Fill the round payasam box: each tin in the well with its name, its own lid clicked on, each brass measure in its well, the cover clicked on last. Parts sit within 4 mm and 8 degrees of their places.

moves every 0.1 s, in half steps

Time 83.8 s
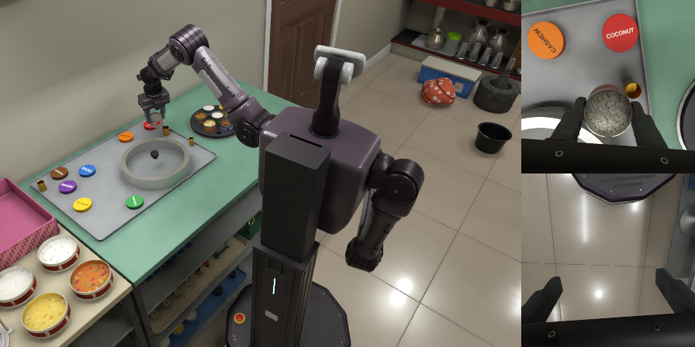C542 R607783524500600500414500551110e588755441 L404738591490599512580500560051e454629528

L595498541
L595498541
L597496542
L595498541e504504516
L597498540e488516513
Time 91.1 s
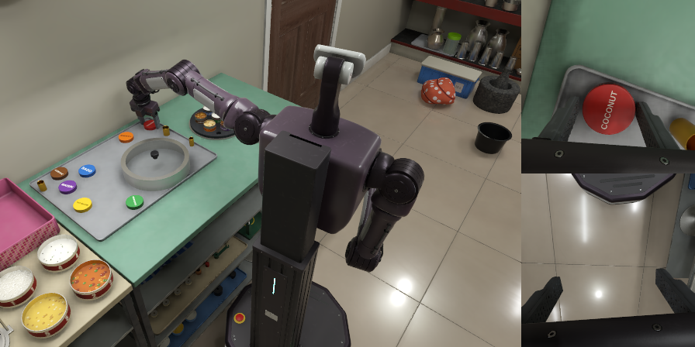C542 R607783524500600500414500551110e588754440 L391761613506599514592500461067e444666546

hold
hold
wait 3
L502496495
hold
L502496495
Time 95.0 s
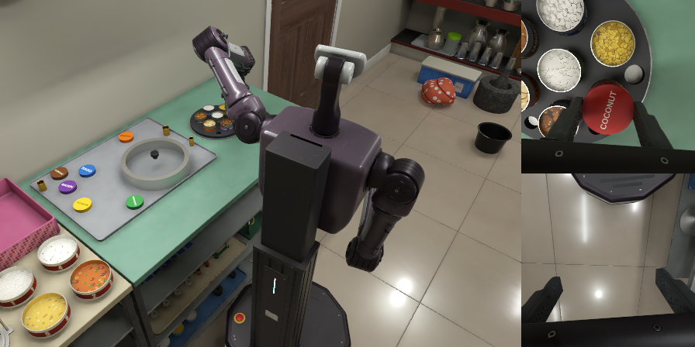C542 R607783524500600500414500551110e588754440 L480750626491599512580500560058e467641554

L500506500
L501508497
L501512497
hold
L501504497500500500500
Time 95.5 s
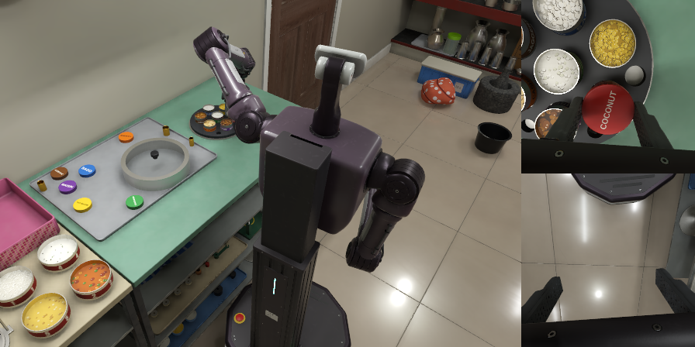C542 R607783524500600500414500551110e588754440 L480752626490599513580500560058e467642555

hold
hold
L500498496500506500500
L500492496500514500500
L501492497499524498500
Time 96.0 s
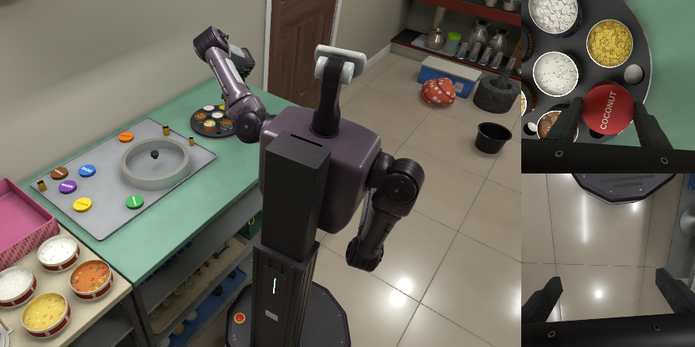C542 R607784524500600500414500551110e588754440 L480751626491599513584500554058e467641555

L501494497499528498500
L499502496500518500500
L499508498
L501506497500502500500
L501500497
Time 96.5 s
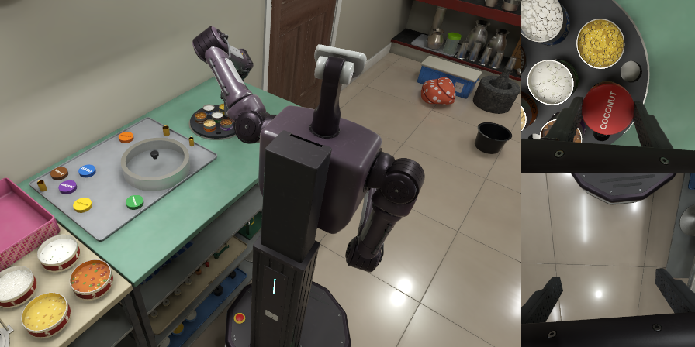C542 R607784524500600500414500551110e588754440 L480752626493599514590500544058e467641555

hold
hold
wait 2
L500498500
hold
hold
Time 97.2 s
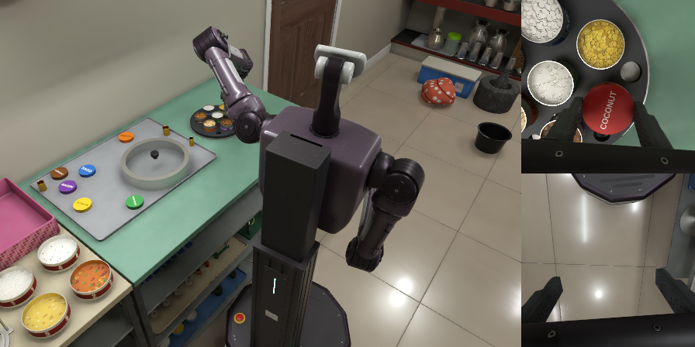C542 R607783524500600500414500551110e588754440 L480753626493599514590500544058e467641555

hold
L501508497
L499518498
L499524498
L497534499
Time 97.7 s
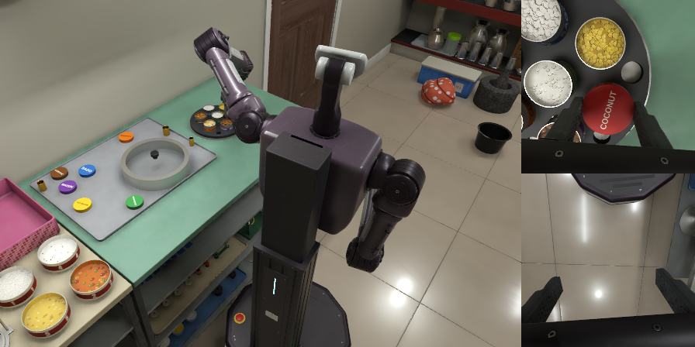C542 R608783524500600500414500551110e588754440 L480754626493599514590500544058e467643556

L498532501
L497530499
L497518499
L499506498500500500510
L499504498500500500506
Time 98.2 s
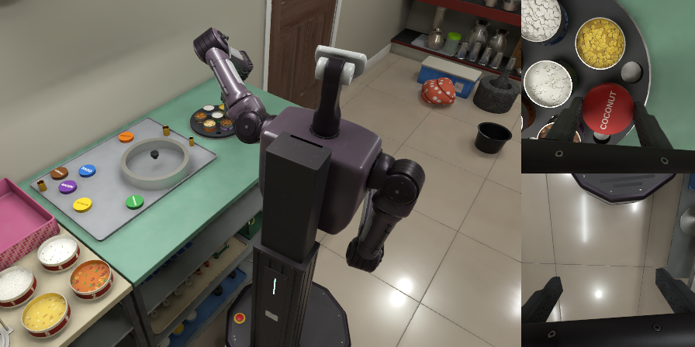C542 R607784524500600500414500551110e588754441 L480754626493599514590500544058e467643556

hold
L499504498
hold
hold
hold
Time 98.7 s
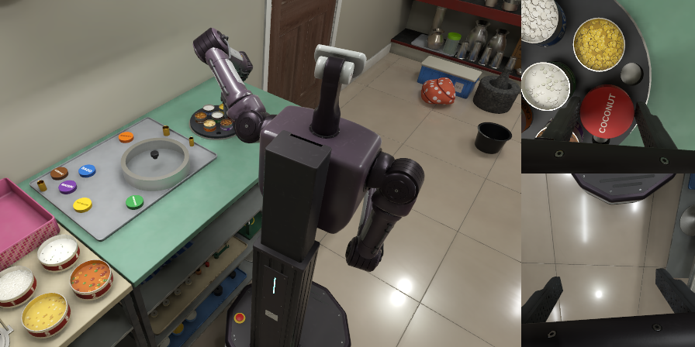C542 R607783524500600500414500551110e588754441 L480755627493599514590500544064e467643556

hold
hold
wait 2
L499496498
hold
hold
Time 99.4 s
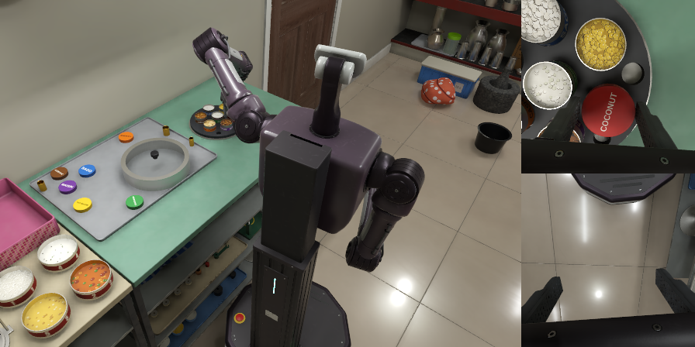C542 R607783524500600500414500551110e588754440 L480755626493599514590500544064e466643555

L500498496
L501494497
L499472498
L497446497
L481426490500498500500e499464470
L467420487e499460464
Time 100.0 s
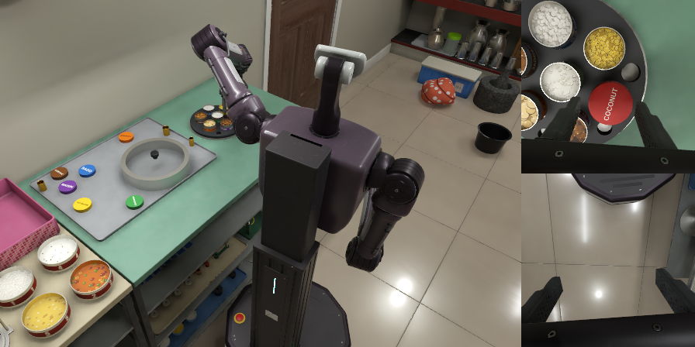C542 R607784524500600500414500551110e588754440 L478745626493599514589500545064e466637551

L477446490500498500500e511466479
L492482495e529474497
Le541478506
L499500498498500501512e541480506
L468490489499498498500
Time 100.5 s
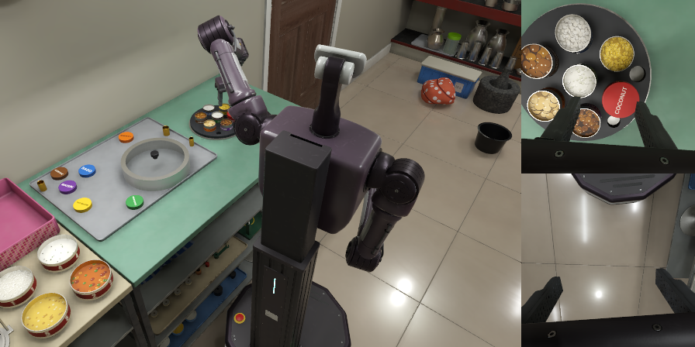C542 R608784524500600500414500551110e588754440 L474738625493599513589500546064e473629548

L426484475499494498500
L401486465499490498500
L396492463497490499500
L398498458497490499500
L400498452497490499500
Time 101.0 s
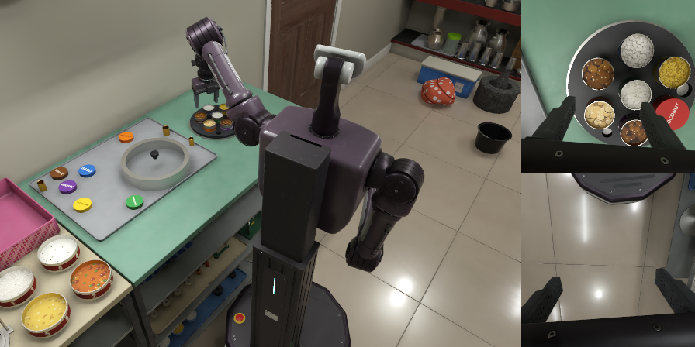C542 R607783524500600500414500551110e588754440 L449736616494599511585499553076e463629540

L404498445497490499500
L407498441498492501500
L411498436498492501500
L415498428497490499500
L421498423497490499500
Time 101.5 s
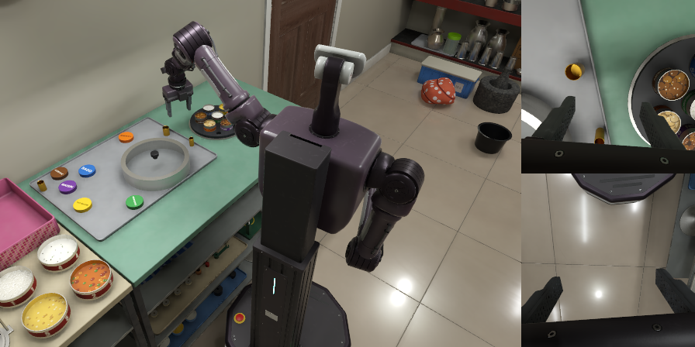C542 R607783524500600500414500551110e588754440 L423736600494599508580500560076e456628530

L426498419497490499500
L430498413497490499500e492492469
L435498409497490499500
L442496404497490499500
L449498402497490499500
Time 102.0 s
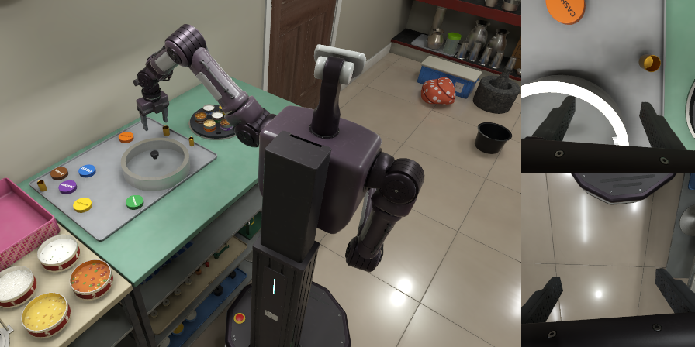C542 R607783524500600500414500551110e588754440 L405736576495600506574500568076e453626519

L454498398497490499500
L462498395497490499500
L472498406497492499500
L483500423499494498500e508492482
L487500432499494498500e528482528
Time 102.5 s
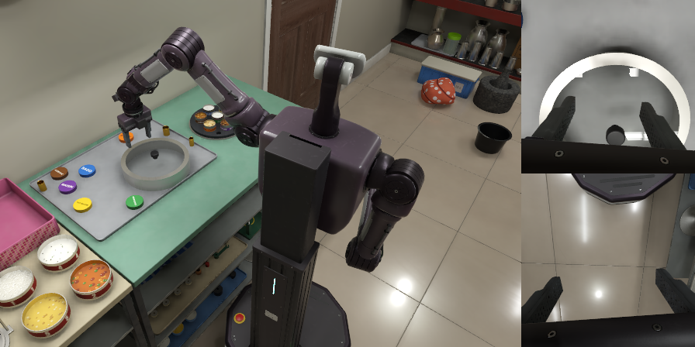C542 R607783524500600500414500551110e588754441 L395736550496600504568500573076e454623509

L490498424497494499500e539480562
L492496407497492499500e531488552
L497498392499490498500e517496528
L503498385499490498500e509500518
L512500386499490496500e503506520
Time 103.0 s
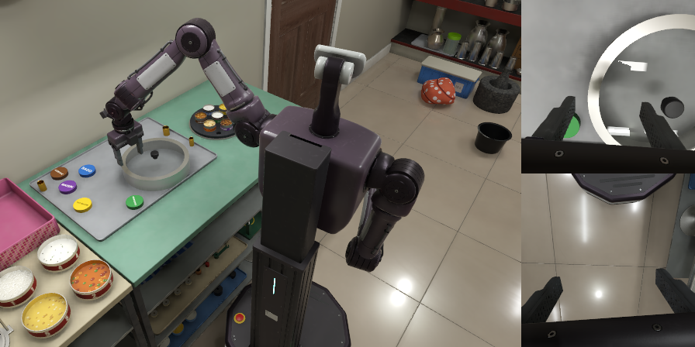C542 R607783524500600500414500551110e588754441 L394736524498600502562500579076e461620519

L520500390499490496500e497512527
L523510397499490498500e485522534
L523532410497490499500e468536534
L517546432e462540519
L509546462499498498500e467532502
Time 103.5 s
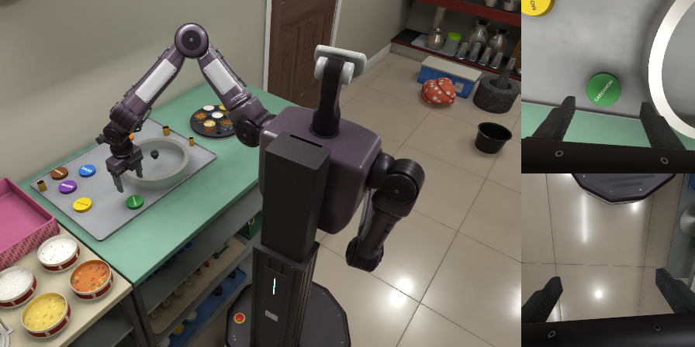C542 R608783524500600500414500551110e588754441 L399741500499600500555500584076e456627526

L505534485
L502516495
hold
hold
hold
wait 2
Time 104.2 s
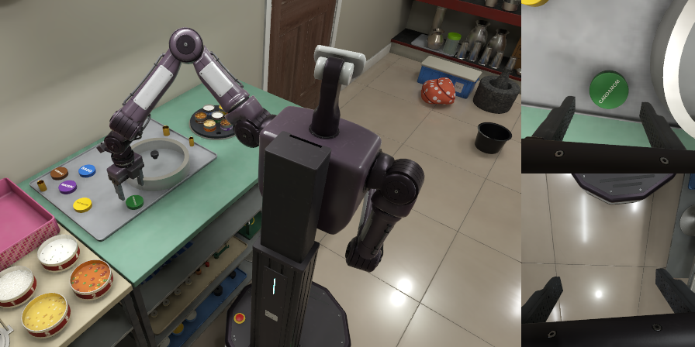C542 R607783524500600500414500551110e588754441 L400747497500600500555500584076e453629526

L502500499
hold
hold
hold
L500518500
L500536500
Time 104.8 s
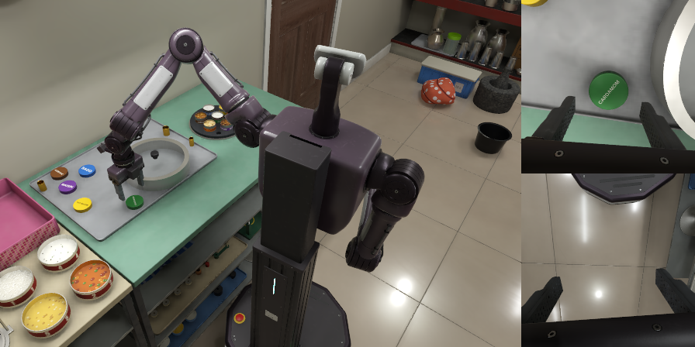C542 R608783524500600500414500551110e588754441 L400749497500600500555500584076e452630526

L500542500
L501540497
L501540497
L501536497500498500472
L501522497
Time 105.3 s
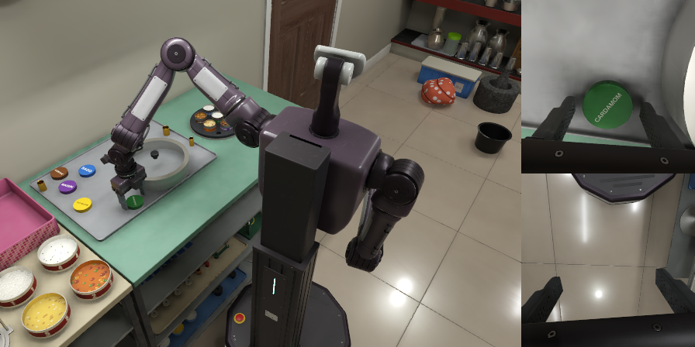C542 R607783524500600500414500551110e588754441 L400760497500600500554500584076e446637526

L501508497
hold
hold
hold
hold
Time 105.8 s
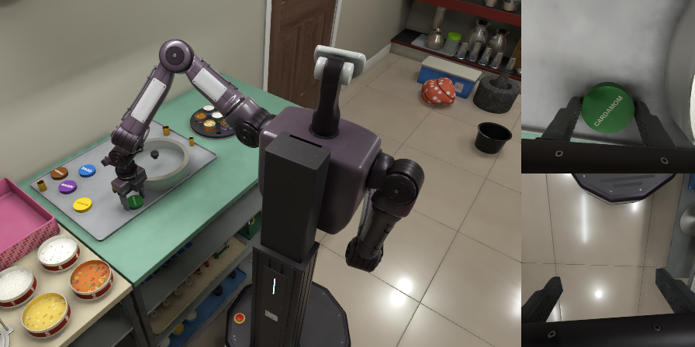C542 R607783524500600500414500551110e588754441 L400761497500600500554500584059e446637526

hold
hold
L500474500
L500448500
L502422506500498500500
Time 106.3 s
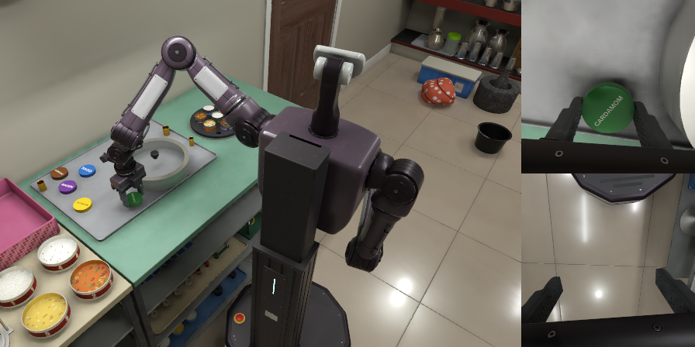C542 R607783524500600500414500551110e588754441 L400756497500600500554500584058e449634526

L500408517
L496412540500494500500e551460515
L493430567502490499500e546470521
L493460588500488500500
L494486601500486500500
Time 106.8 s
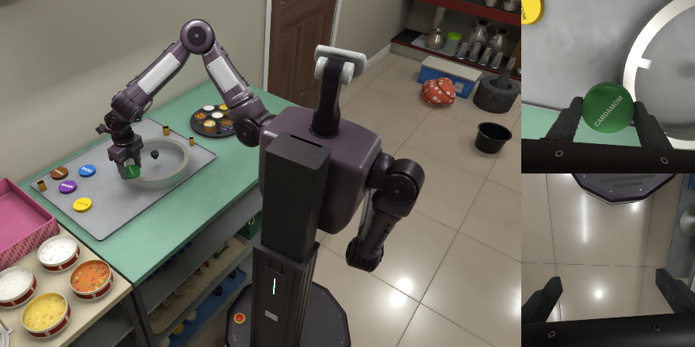C542 R607783524500600500414500551110e588754441 L398736512500600500548500588058e462624530

L498498606502484499500
L503500604502484499500
L511498603500484500500
L518498604500484500500
L522498603503486501500
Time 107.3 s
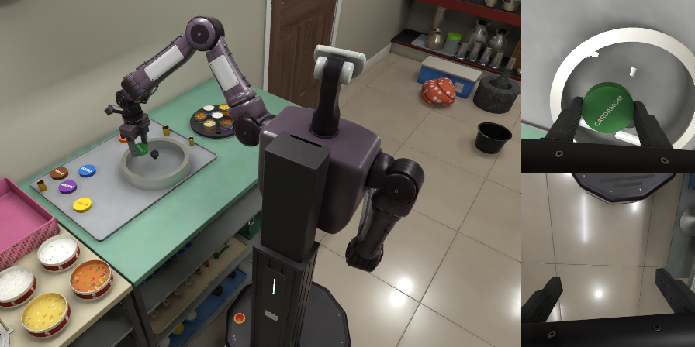C542 R607783524500600500414500551110e588754441 L400736542500600499534501594058e466623534

L528498601503486501500
L534498600500486500500
L540498598500486500500e515506522
L545498596502486499500e515506522
L550498592502486499500
